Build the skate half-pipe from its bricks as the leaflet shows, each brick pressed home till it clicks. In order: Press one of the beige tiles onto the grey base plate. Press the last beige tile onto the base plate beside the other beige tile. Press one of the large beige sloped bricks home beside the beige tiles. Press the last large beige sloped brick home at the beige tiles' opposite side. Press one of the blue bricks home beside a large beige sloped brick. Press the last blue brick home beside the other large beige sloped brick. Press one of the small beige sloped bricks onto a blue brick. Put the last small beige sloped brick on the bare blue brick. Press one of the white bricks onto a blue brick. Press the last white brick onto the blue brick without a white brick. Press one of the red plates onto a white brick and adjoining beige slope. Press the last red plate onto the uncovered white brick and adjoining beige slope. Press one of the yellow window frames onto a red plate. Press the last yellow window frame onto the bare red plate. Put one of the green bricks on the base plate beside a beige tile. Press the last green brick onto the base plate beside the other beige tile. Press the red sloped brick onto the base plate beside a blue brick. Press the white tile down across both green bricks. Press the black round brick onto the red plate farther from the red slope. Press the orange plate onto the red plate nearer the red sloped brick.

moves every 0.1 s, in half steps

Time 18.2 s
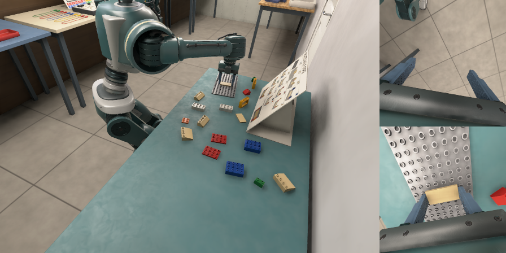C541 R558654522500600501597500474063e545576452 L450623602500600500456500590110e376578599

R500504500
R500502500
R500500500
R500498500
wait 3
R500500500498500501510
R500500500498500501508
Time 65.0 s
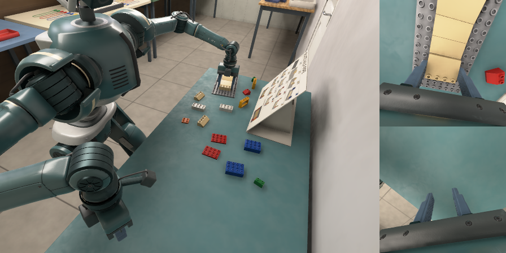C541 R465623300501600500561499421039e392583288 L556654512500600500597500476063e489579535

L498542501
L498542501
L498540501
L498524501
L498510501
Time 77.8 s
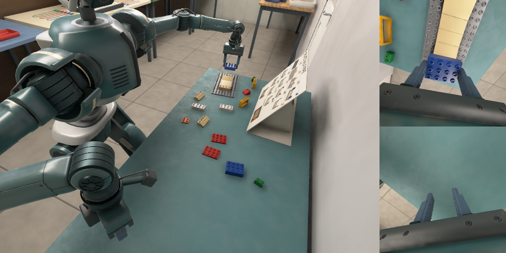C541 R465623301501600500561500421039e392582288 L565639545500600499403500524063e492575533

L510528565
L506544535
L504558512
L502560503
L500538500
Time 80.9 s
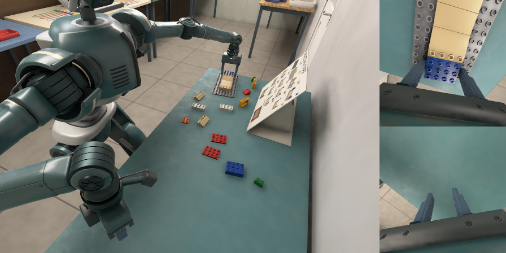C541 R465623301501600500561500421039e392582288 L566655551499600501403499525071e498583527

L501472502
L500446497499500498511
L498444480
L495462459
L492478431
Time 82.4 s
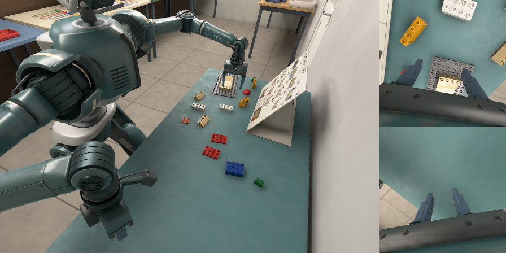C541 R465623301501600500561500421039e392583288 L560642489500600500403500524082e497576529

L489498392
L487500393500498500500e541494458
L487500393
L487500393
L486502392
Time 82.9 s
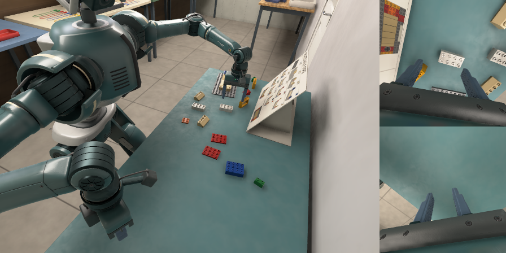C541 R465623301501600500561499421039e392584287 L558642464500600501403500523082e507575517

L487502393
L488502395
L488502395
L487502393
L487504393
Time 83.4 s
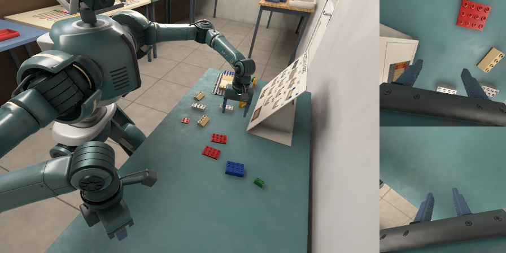C541 R465623301501600500561500421039e392584287 L555642432500600501403500523082e518577498

L487504393500498500500
L487504393
L487504393
L487506393
L487506393
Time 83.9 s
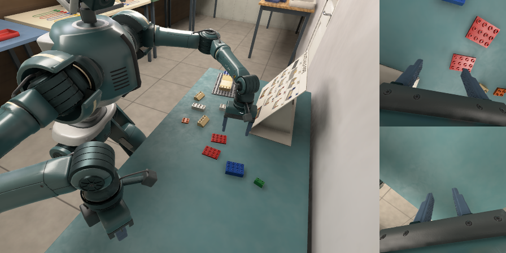C541 R465623301501600500561499421039e392584287 L552644404500600501402499522082e523579474

L487508393
L488510395
L488512395
L489516399499498498500
L491520415
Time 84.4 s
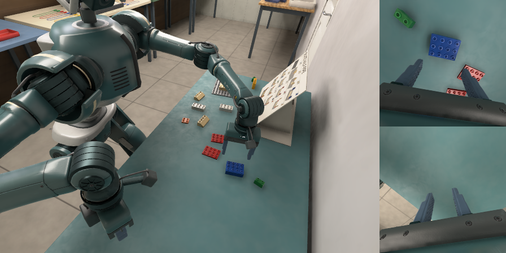C541 R465623301501600500561500421039e392584287 L549647376500600501402499521082e518582445

L493524439
L497516468
L500506490
hold
hold
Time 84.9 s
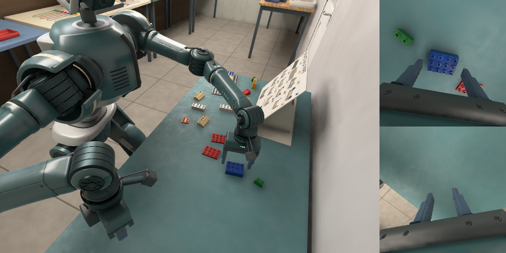C541 R465623301501600500561500421039e392584287 L549650370500600501402500521082e513584435

hold
hold
L502516499
L502530499498500501489
L502534499
L502526499
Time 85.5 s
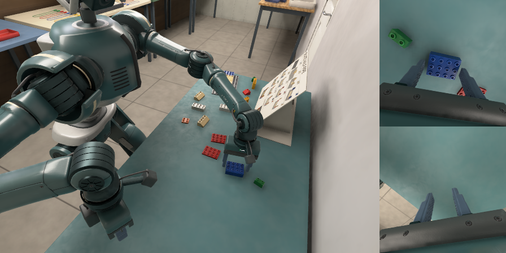C541 R465623301501600500561500421039e392584287 L549655370500600500402500521070e512587434

L499516498
hold
hold
L500500500500500500484
L500500500
hold
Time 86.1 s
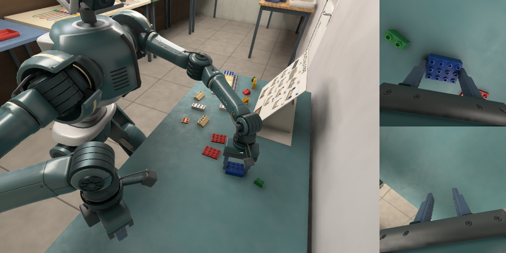C541 R465623301501600500561500421039e392584287 L549657370500600500402500521063e512588434

hold
hold
hold
L501478522
L502458548
L507460579500502500500
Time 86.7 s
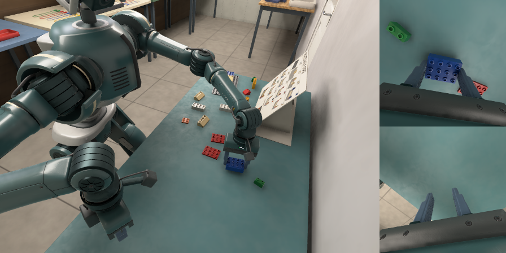C541 R465623301501600500561500421039e392584287 L549652375500600500402500521063e516585441

L504476598
L505486610
L505490612e519480615
L505494612
L505494612
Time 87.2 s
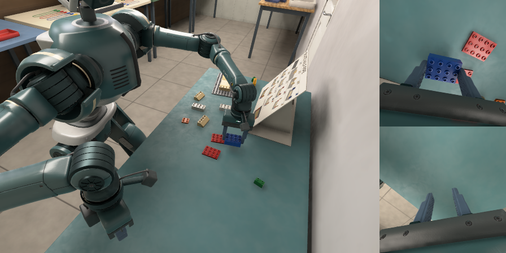C541 R465622301501600500561500421039e392583288 L550648399500600500402500522063e522580471

L507498611501502502500
L508496613
L507498611
L507498611
L507498611
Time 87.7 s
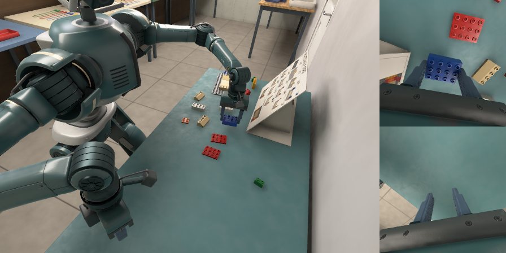C541 R465623301501600500561500421039e392583288 L551647432500600500403500523063e518579498

L507500611
L505500610500502500500
L505502610
L505502610
L505504610501500502500
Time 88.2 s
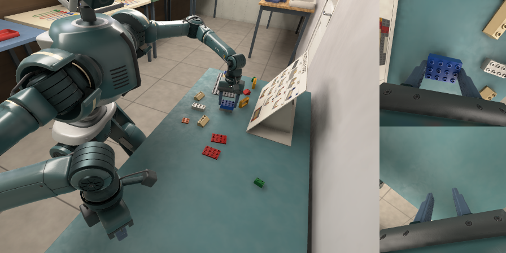C541 R465623301501600500561500421039e392583288 L552648462500600499403500524063e506578519

L507504611e451490558
L507506611
L505506610
L505510605500502500500
L506516590
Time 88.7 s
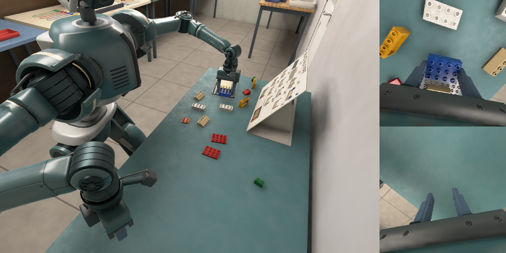C541 R465623301501600500561500421039e392583288 L553649491499600499403499524063e493577532

L504518566
L501512536
L499504513
hold
hold
hold
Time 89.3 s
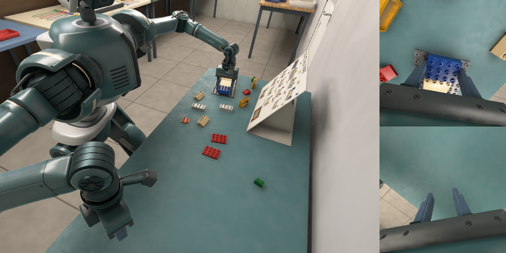C541 R465623301501600500561500421039e392583288 L553652500499600500403499525063e490578534

L504506502
L506512505
L505514506
L502512503
L500516500
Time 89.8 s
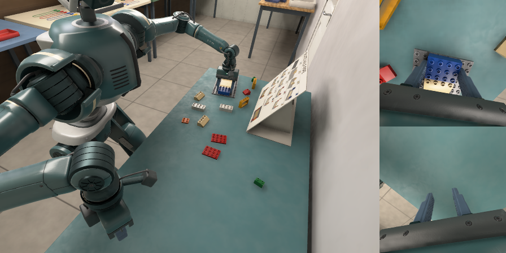C541 R465623301501600500561500421039e392583288 L554654501499600500403499525063e490578534

L500526500
L500534500
L500540500
hold
hold
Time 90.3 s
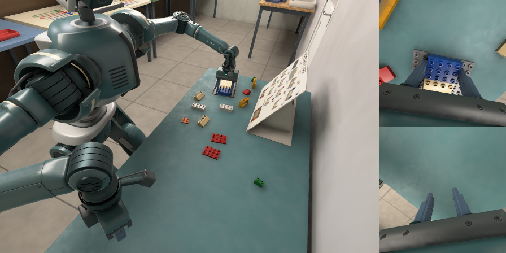C541 R465623301501600500561499421039e392583288 L554655501500600500403500525063e491579533

L500516500
L500502500
L499498498
hold
hold
hold
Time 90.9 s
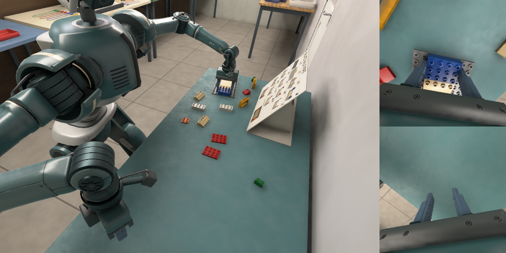C541 R465623301501600500561500421039e392583288 L554655501499600500403500525063e490579534

L500498500500500500510
L500498500500500500508
hold
hold
hold
hold
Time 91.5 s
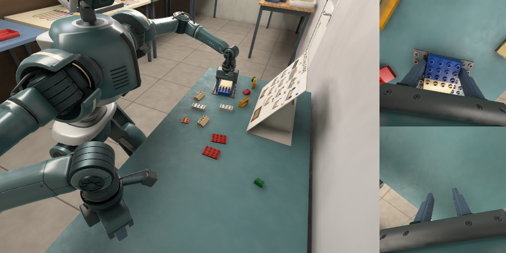C541 R465623301501600500561500421039e392583288 L554655501499600500403500525071e490579534

L500470500
L499444498500502500511
L493442487500514500500
L486462473501526502500
L480478462501534502500e506486498
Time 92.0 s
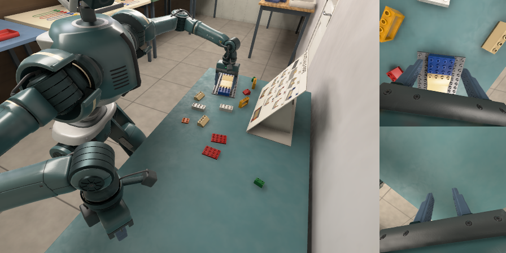C541 R465623301501600500561500421039e392583288 L552644497499600500407499537082e489576535

L479486454500538500500
L476492450500540500500
L475496452500538500500
L476496453498538501500
L476496453498538501500
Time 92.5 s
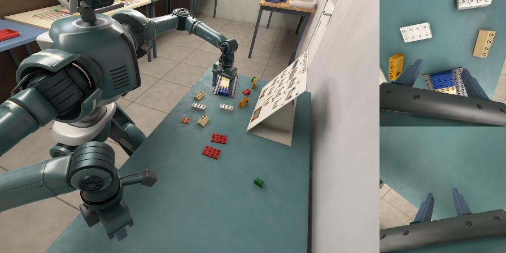C541 R465623301501600500561500421039e392583288 L546642484499600500426499567082e491575533

L475498452500538500500
L475500452500538500500
L476500450500540500500
L476500450500540500500
L475500452500538500500
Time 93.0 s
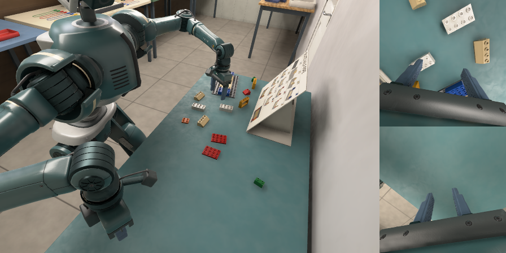C541 R465623301501600500561500421039e392583288 L540642472499600501452499588082e495575530

L475502452498538501500
L475502452498538501500
L475502452500538500500
L475504452499540498500
L478506452499540498500e524494475
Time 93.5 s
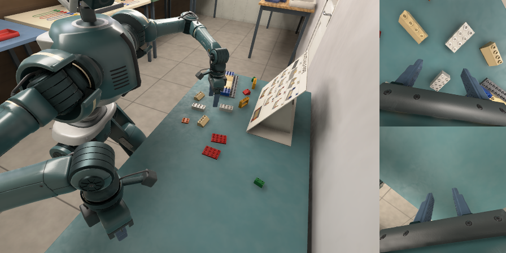C541 R465623301501600500561500421039e392583288 L534642459500600500486500599082e501576525

L478506452500538500500e526494471
L475504452500538500500
L475508452500538500500
L476510453498538501500
L476512453498538501500
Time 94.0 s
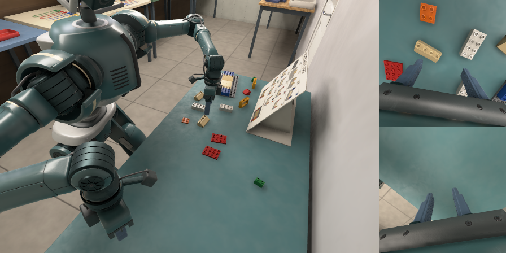C541 R465623301501600500561500421039e392583288 L527645445500600500524500597082e508576517

L477516455500538500500
L480524458500538500500
L484528467499536498500
L490518483499522498500
L495506494
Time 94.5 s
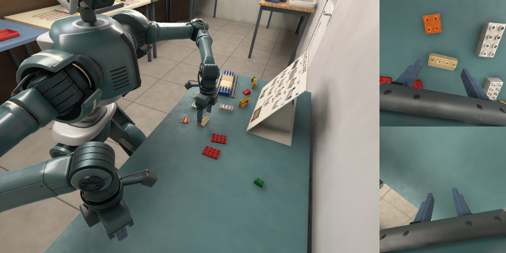C541 R465623301501600500561500421039e392583287 L523650437500600500550500586082e512579509

hold
hold
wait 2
L500518500
L500536500500500500489
L500538500
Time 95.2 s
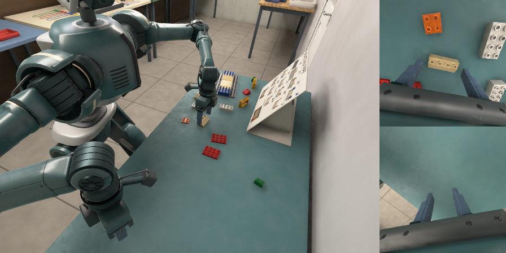C541 R465623301501600500561500421039e392583288 L523653437500600500550500587080e513581509

L500530500
L500516500
hold
L500500500
L500500500499502498484
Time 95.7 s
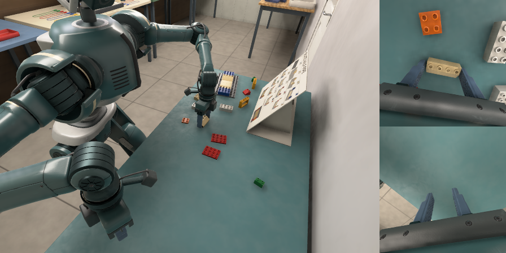C541 R465623301501600500561500421039e392583288 L523657437500600500550500587071e513583508

hold
L501500502500500500500
hold
hold
L500500500
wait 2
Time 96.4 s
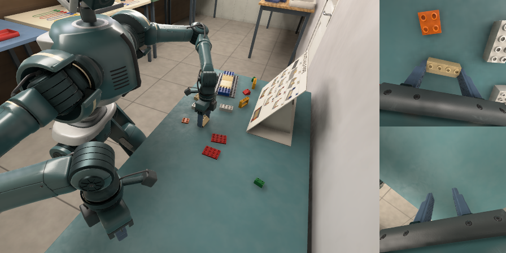C541 R465623301501600500561500421039e392583288 L523657437501600500550500586063e513583508

L502478506500492500500
L507456513500482500500
L513454525500472500500
L517468537501466502500
L521478546500464503500
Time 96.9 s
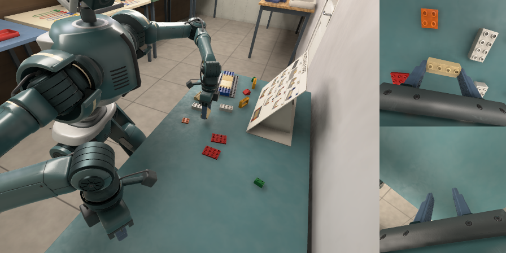C541 R465623301501600500561500421039e392583288 L526649443500600500530500595063e510579514

L525482548500462500500
L524486550500462500500e474486536
L524490550501464502500
L524492550501464502500
L524492550500464500500
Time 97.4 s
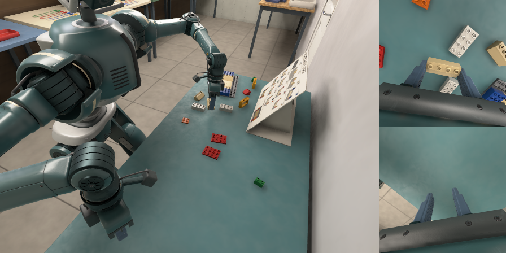C541 R465623301501600500561500421039e392583288 L532645456500600500496500600063e503577523

L525492551500464500500
L526494550500464500500
L526496550502462499500
L524496550502462499500
L524496550500464500500
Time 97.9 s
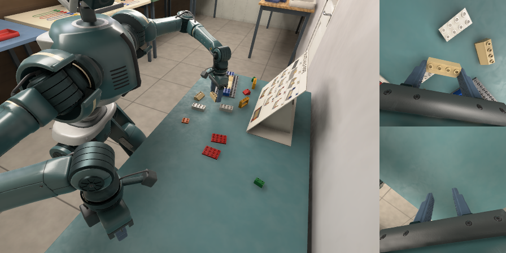C541 R465623301501600500561500421039e392583288 L538644470500600500463500593063e496576529

L525498551500464500500
L525500551500464500500
L525500551501464502500
L525500551501464502500
L524500550500462500500
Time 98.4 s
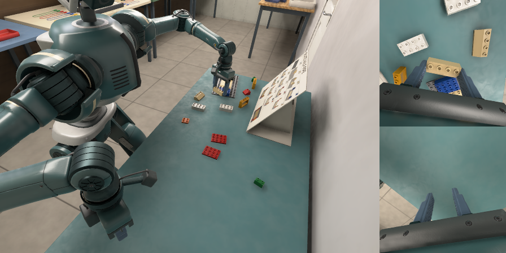C541 R465623301501600500561500421039e392583288 L544644484499600500434499575063e491576533

L524500550500462500500
L525502551500464500500
L525504551502464499500e490496507
L525504551502464499500e492496506
L524506550500464500500e494498505
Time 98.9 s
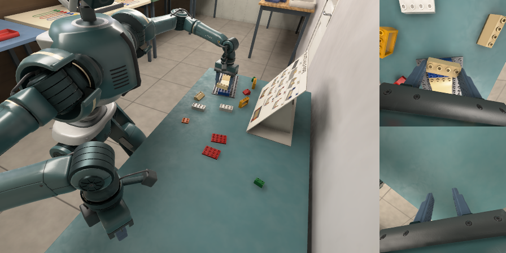C541 R465623301501600500561500421039e392583288 L551644497500600500413500549063e488576535

L524510550500464500500e497502502
L523514545502464499500
L520518538502468499500
L512512523500480500500
hold
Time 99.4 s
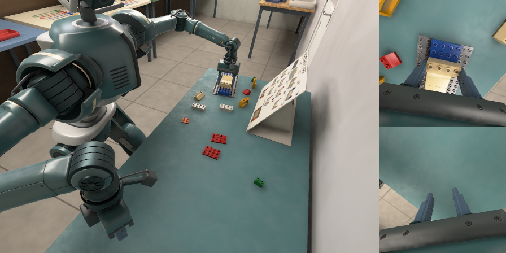C541 R465623301501600500561500421039e392583288 L555648507499600500403499525063e488577535

hold
hold
L500500500
L500502500
L502508499
L500514497
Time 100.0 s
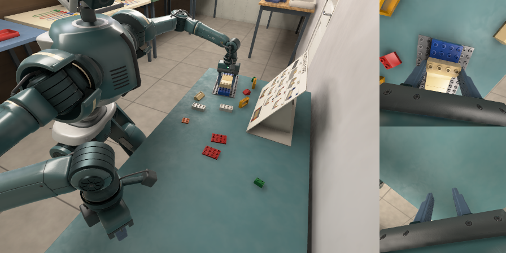C541 R465623301501600500561500421039e392583288 L555649507500600500403500525063e488577535

L500514497
L500510500
L500514500
L500522500
L498528501500500500500
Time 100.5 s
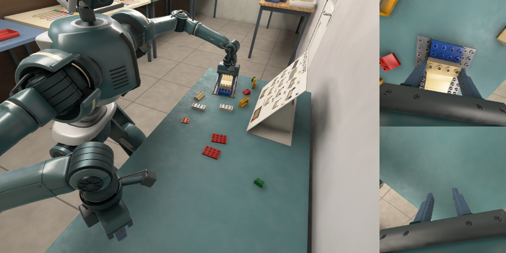C541 R465623301501600500561499421039e392583288 L555650506500600500403500525063e489577535

L498534501
hold
L498528501
L498516501
L498504501
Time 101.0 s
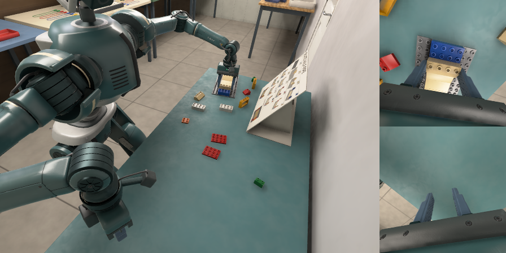C541 R465623301501600500561500421039e392583288 L555651506500600500403500525063e489578535

L498502501
hold
hold
L500502500498500501510
L500502500498500501508
hold
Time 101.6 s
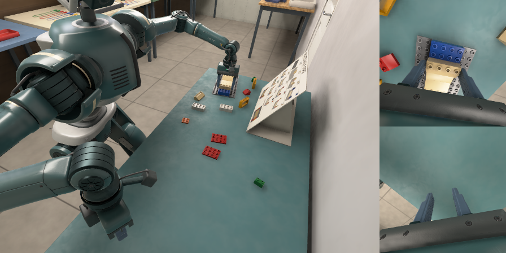C541 R465623301501600500561500421039e392583288 L555651507500600500403500525072e489578535

hold
hold
hold
L500468500
L497440500500498500511
L489438495500488500500
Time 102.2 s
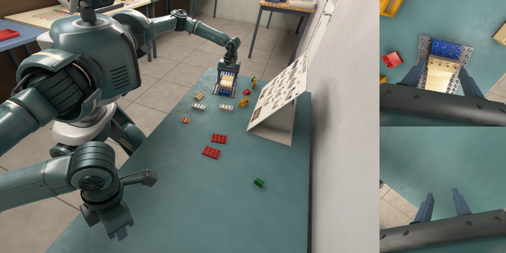C541 R465623301501600500561500421039e392583288 L555647507500600500403500525071e488576536

L480456490501476502500
L469474485501468502500
L462486481500464500500
L456494480500462500500
L455496478500462500500
